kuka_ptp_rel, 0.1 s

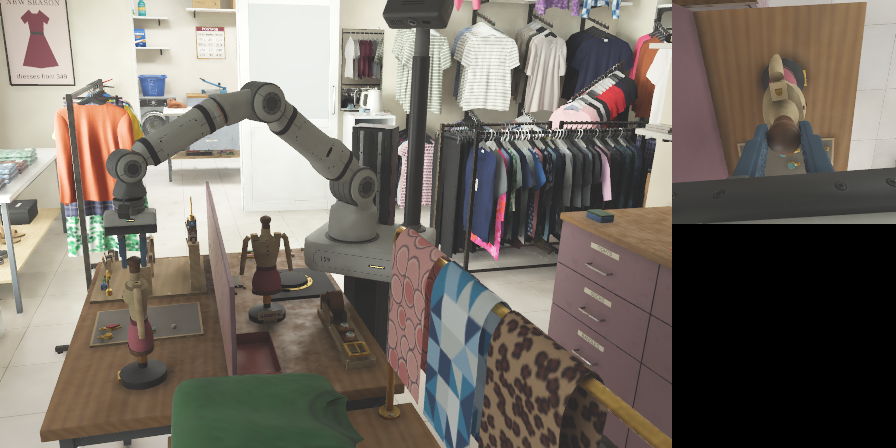R joints 30 46 69 0 64 112, 638 -332 301, 1 0 -100, 61 -79 1, 30. Torso joints 608. Base. Camera 1669 549 786, -90 -34 -29, -36 93 2

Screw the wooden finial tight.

PTP_REL {A1 -0.03, A2 0.11, A3 -0.20, A4 -0.06, A5 0.25, A6 0.27}
GRIP(0.1)
